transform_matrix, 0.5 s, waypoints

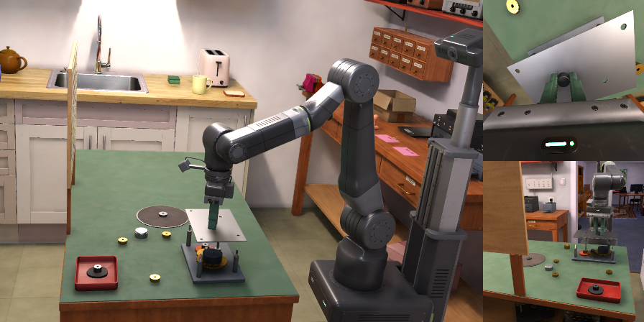R 515 74 135, 0 0 -100, -22 -97 0, 19. Base. Camera 733 1509 798, -18 -93 -32, -98 15 10
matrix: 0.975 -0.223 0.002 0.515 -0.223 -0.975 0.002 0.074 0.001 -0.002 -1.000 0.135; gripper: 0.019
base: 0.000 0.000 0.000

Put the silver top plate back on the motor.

matrix: 0.975 -0.224 0.001 0.515 -0.224 -0.975 0.000 0.075 0.000 -0.001 -1.000 0.125; gripper: 0.008
